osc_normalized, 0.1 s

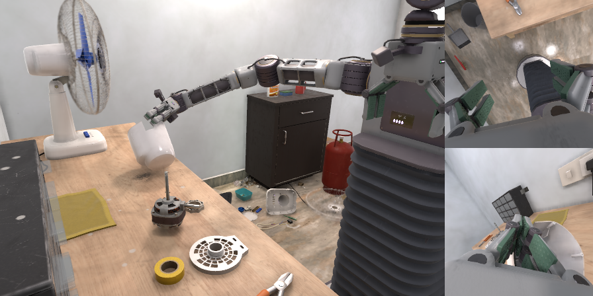R 669 -602 193, 71 71 0, 50 -51 -70, 2. L 437 135 322, -1 0 -100, 0 -100 0, 112. Camera 1003 439 490, -48 -80 -36, -86 51 0

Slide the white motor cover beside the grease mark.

[0.011, 0.081, 0.011, -0.098, -0.022, 0.045, 1.00, 0.000, 0.000, 0.000, 0.000, 0.000, 0.000, -1.00]
